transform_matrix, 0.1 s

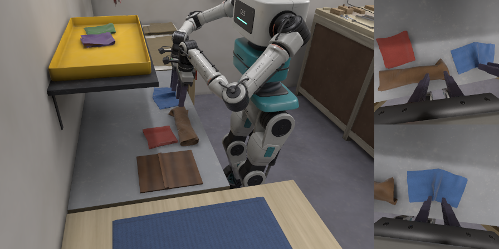R 409 -188 54, 13 0 -99, -4 -100 -1, 32. L 418 27 96, 10 -14 -98, -2 -99 14, 47. Base. Camera 657 1172 756, -19 -80 -56, -97 22 1
right matrix: 0.990 -0.037 0.134 0.409 -0.038 -0.999 0.004 -0.188 0.133 -0.009 -0.991 0.054; gripper: 0.032
left matrix: 0.995 -0.016 0.103 0.418 -0.001 -0.990 -0.142 0.027 0.104 0.141 -0.984 0.096; gripper: 0.047
base: 0.000 0.000 0.000

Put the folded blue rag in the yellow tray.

right matrix: 0.982 -0.166 0.093 0.409 -0.170 -0.985 0.041 -0.201 0.085 -0.056 -0.995 0.062; gripper: 0.036
left matrix: 0.994 -0.017 0.112 0.419 -0.001 -0.989 -0.145 0.021 0.114 0.144 -0.983 0.094
